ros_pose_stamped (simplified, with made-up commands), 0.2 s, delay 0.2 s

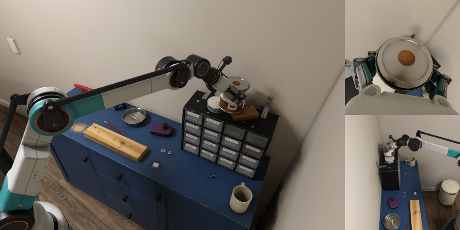R 923 198 405, 76 8 -64, 7 -100 -3, 105. Camera 449 -493 974, 21 72 -66, 96 -28 0
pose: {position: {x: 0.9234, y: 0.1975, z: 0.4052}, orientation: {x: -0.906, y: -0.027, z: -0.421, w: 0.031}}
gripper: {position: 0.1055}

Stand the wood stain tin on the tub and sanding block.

pose: {position: {x: 0.9234, y: 0.1975, z: 0.4046}, orientation: {x: -0.907, y: -0.027, z: -0.420, w: 0.031}}
gripper: {position: 0.1196}
